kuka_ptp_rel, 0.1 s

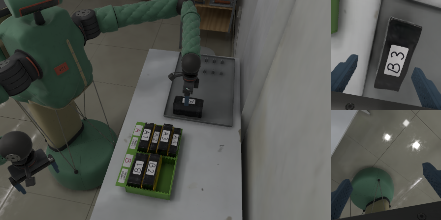R joints 108 92 -91 132 101 -102 59, 484 -499 234, 0 0 -100, -32 -95 0, 110. L joints 96 50 -94 114 94 -89 -97, 708 201 144, 0 0 -100, -34 94 0, 84. Torso joints 526. Camera 1077 -667 1104, -33 58 -75, 86 50 1

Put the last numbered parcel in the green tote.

R: PTP_REL {A1 -0.24, A2 -0.12, A3 0.75, A4 -0.15, A5 0.37, A6 -0.37, A7 0.04}
L: PTP_REL {A1 0.54, A2 0.47, A3 -0.68, A4 0.08, A5 0.18, A6 0.33, A7 -0.43}
SET_torso({t1 -4.2})
